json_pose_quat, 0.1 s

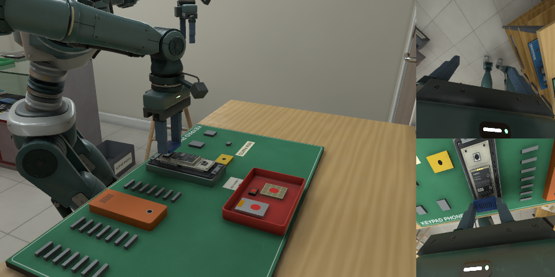R 218 -418 70, 0 0 -100, -70 -71 0, 45. L 452 242 196, 0 0 -100, 0 -100 0, 110. Base. Camera 65 -1098 383, 31 86 -40, 94 -33 1
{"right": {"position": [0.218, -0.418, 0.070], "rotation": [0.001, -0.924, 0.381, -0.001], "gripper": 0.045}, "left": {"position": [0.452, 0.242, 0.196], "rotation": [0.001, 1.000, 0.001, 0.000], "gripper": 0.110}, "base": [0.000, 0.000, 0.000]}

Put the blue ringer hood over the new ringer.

{"right": {"position": [0.212, -0.419, 0.064], "rotation": [0.000, -0.924, 0.381, 0.001], "gripper": 0.032}, "left": {"position": [0.453, 0.242, 0.196]}}
